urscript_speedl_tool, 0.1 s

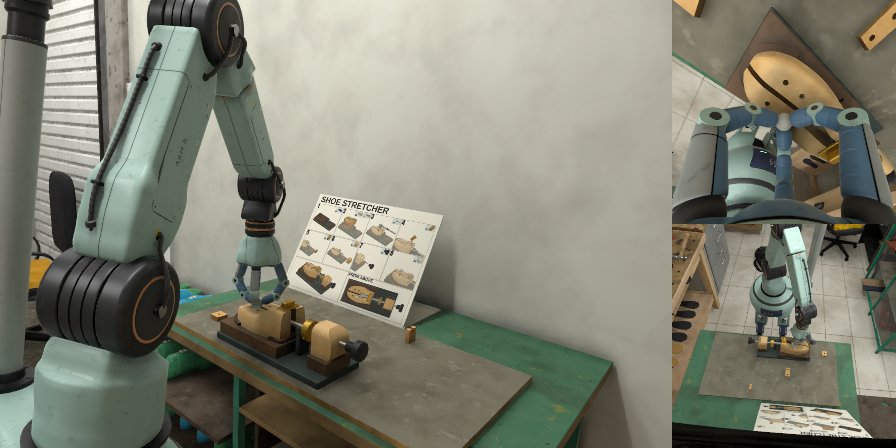R -140 366 942, 1 100 -1, 86 -1 -51, 14, tips 0 -16 132, 13 8 132, -12 7 133. Base. Camera 465, 1 20 98, 100 -5 0

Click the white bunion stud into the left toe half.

speedl(in_tool([-0.007, 0.002, 0.016, 0.00, 0.00, 0.04]), a=5)
rq_move(255)
set_thumb([0.000, 0.000, 0.000])
set_index([0.000, 0.000, 0.000])
set_middle([0.000, 0.000, 0.000])
set_base([0.000, 0.000, 0.00])
